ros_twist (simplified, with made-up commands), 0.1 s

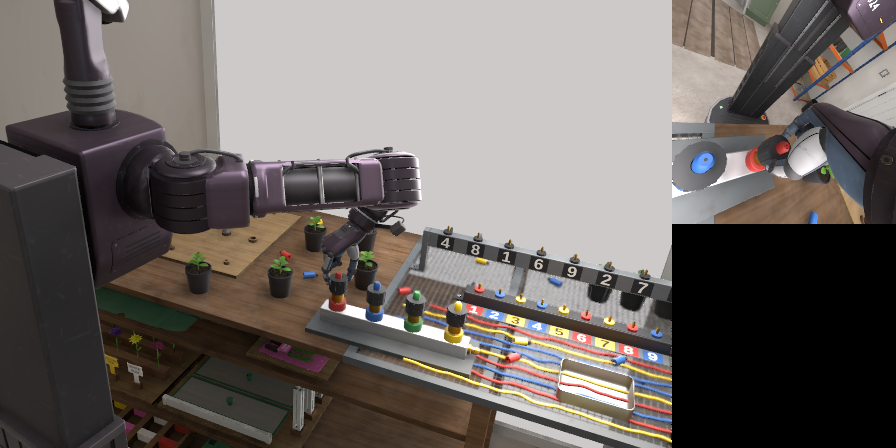R 430 -200 117, -1 0 -100, -85 53 1, 20, tips 14 16 105, 13 60 105, 5 38 53, -8 36 47, -18 35 43. Base. Camera -470 -746 773, 76 47 -45, 55 -84 5

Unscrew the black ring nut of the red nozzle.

twist: {linear: {x: 0.000, y: 0.000, z: 0.000}, angular: {x: 0.00, y: 0.04, z: -0.24}}
gripper: {position: 0.023}
thumb: {thumb_x: 0.002, thumb_y: -0.030, thumb_z: 0.001}
index: {index_x: 0.001, index_y: 0.027, index_z: 0.001}
middle: {middle_x: 0.000, middle_y: 0.000, middle_z: 0.000}
ring: {ring_x: 0.000, ring_y: 0.000, ring_z: 0.000}
little: {little_x: 0.000, little_y: 0.000, little_z: 0.000}
cmd_vel: {linear: {x: 0.000, y: 0.000}, angular: {z: 0.00}}
